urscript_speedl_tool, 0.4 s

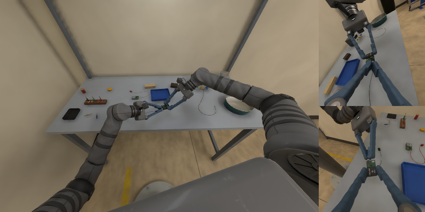R 56 496 458, -69 68 -25, -43 -12 89, 28. L 0 497 429, 77 43 47, 12 62 -77, 0. Camera 576, 0 74 67, 100 0 0

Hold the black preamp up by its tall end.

speedl(in_tool([0.000, 0.000, 0.000, 0.00, 0.00, 0.00]), a=5) # right
rq_move(255) # right
speedl(in_tool([0.007, -0.001, 0.004, 0.00, 0.00, 0.00]), a=5) # left
rq_move(255) # left
